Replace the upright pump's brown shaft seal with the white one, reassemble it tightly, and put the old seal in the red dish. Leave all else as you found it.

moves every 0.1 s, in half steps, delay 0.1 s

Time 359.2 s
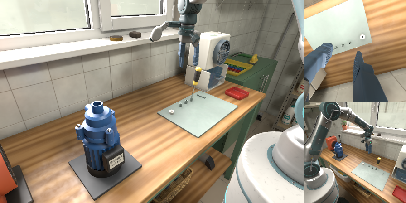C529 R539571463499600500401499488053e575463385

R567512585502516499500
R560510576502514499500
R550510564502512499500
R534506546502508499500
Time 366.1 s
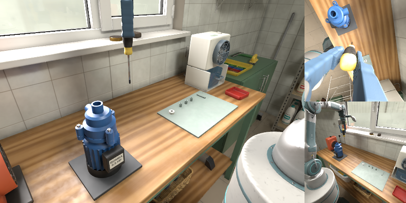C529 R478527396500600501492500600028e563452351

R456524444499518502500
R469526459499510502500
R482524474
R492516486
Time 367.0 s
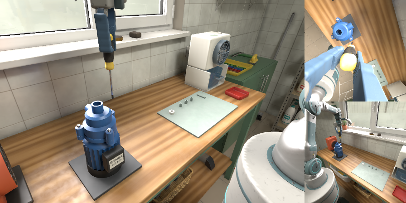C529 R468534384500600500504500600028e556455348

hold
R506496498
hold
R506496498
hold
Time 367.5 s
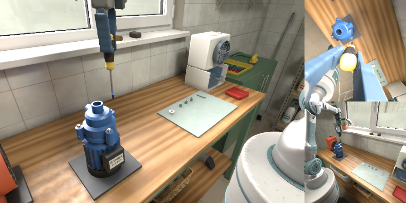C529 R469534384500600500504500600028e556455348

hold
R501504496
R498512492
R494520487
R494524485
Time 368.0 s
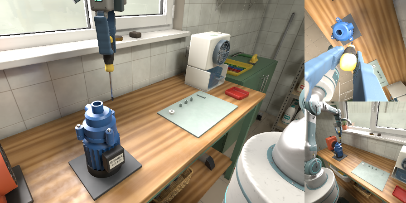C529 R468536383500600500504500600028e556455348

R497524488
R500520492
R501514496
R503508497
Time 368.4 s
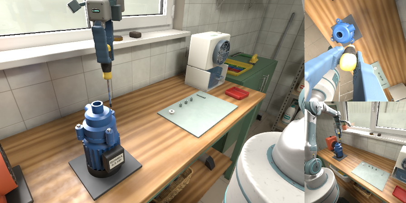C529 R467541381500600500504500600028e554456348

hold
hold
hold
R502504499
R502510499
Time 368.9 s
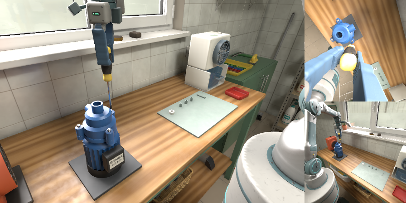C529 R467542381500600500504500600028e554456348

R502508499
R502502501
hold
hold
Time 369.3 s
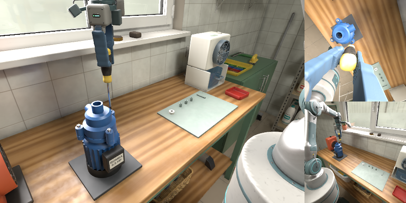C529 R467543381500600499504501600028e553456348

R499502498502484501500
R495500497502462501500
R489500497502428499500
R484500496502398499500
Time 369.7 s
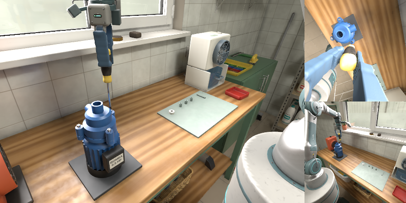C529 R466543381500600500492500600028e553456348

R485500490501382502500
R488500487501378504500
R493500483501378504500
R494500481499380502500
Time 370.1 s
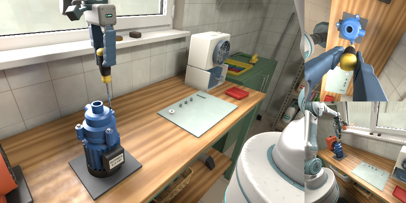C529 R463543379501600500423501564028e550458348

R498500480499380502500
R503498480499380502500
R509500481500378500500
R512498484500382500500
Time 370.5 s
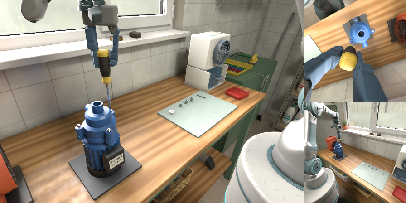C529 R462544376500600500401500484029e550457346

R502496501500516500500
hold
R499498504500542500500
R504498499
